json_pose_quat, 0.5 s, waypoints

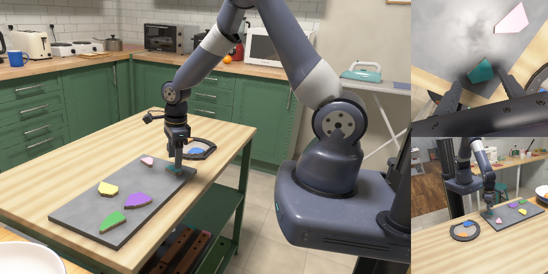R 486 -123 864, 1 0 -100, 50 -87 0, 67. Base. Camera 280 688 1306, 12 -91 -40, -99 -16 6
{"arm": {"position": [0.486, -0.123, 0.864], "rotation": [0.002, 0.966, 0.257, 0.003], "gripper": 0.067}, "base": [0.000, 0.000, 0.000]}

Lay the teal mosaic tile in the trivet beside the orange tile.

{"arm": {"position": [0.486, -0.125, 0.843], "rotation": [0.001, 0.965, 0.261, 0.003]}}
